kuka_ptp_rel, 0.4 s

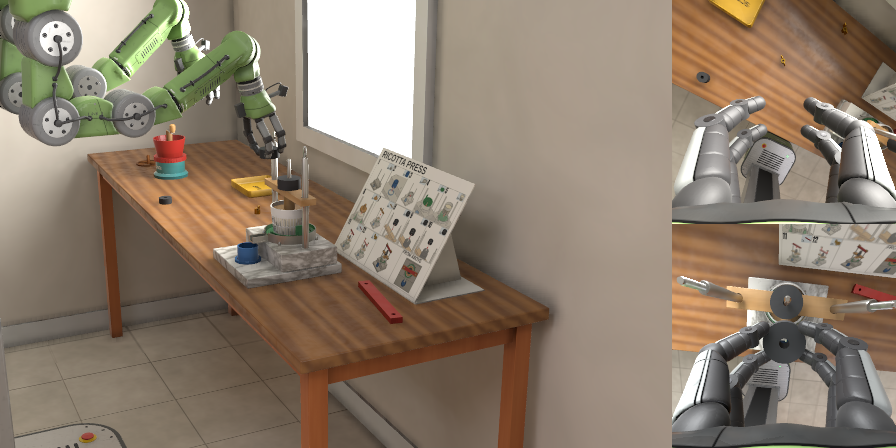R joints -8 -4 80 43 133 129 -135, 590 -124 1062, 27 3 -96, 12 -99 0, 30, tips 19 -23 146, 18 23 146, -18 23 146, -18 -22 146. L joints 9 -9 88 52 56 -143 166, 565 276 1131, 34 6 -94, 46 -88 12, 42, tips 18 29 147, 18 -29 147, -18 -29 146, -18 29 146. Torso joints 774. Base. Camera -228 -2110 1540, 43 85 -30, 89 -45 0

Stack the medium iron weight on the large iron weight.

R: PTP_REL {A1 0.47, A2 7.99, A3 -5.48, A4 -4.16, A5 1.71, A6 -2.27, A7 1.10}
R: GRIP(15.4)
L: PTP_REL {A1 0.00, A2 0.11, A3 -0.10, A4 -0.06, A5 -0.03, A6 0.05, A7 -0.04}
L: GRIP(42.4)
